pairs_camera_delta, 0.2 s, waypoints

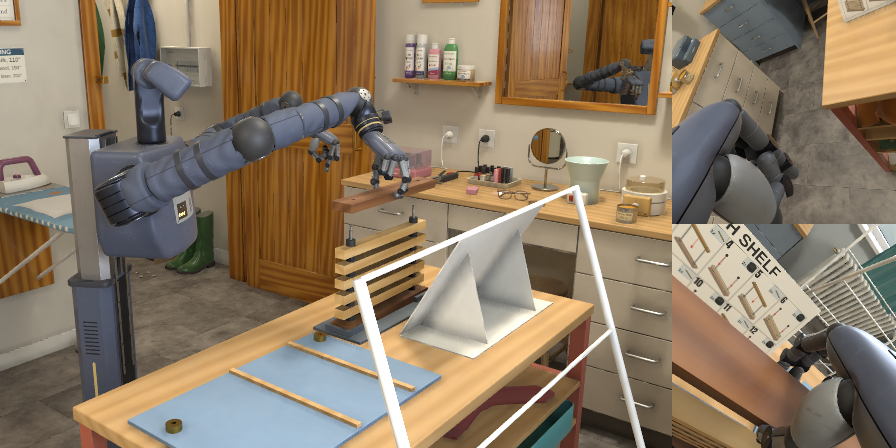R 121 -78 1691, -10 98 14, 78 17 -61, 48, tips 15 14 125, 24 77 125, 6 77 125, -10 43 56, -22 42 51. L -30 -171 2209, 3 97 26, -99 -2 17, 0, tips 21 -44 80, 17 -47 124, 6 -44 74, -10 -40 66, -22 -39 60. Base. Camera 687, 0 -97 -26

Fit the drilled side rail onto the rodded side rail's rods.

R: position x=+15 y=-7 z=+21 rotation rx=+0.0 ry=+0.0 rz=-0.4 grip=-15 thumb thumb_x=+1 thumb_y=+26 thumb_z=-5 index index_x=-1 index_y=-13 index_z=-2 middle middle_x=+0 middle_y=-13 middle_z=-3 ring ring_x=+0 ring_y=+0 ring_z=+0 little little_x=+0 little_y=+0 little_z=+0 | L: position x=-1 y=+0 z=-1 rotation rx=+0.0 ry=+0.0 rz=+0.0 thumb thumb_x=+0 thumb_y=+0 thumb_z=+0 index index_x=-1 index_y=-1 index_z=+0 middle middle_x=+0 middle_y=+1 middle_z=+1 ring ring_x=+0 ring_y=+0 ring_z=+0 little little_x=+0 little_y=+0 little_z=+0 | base forward=+0 left=+0 turn_left=+0.0
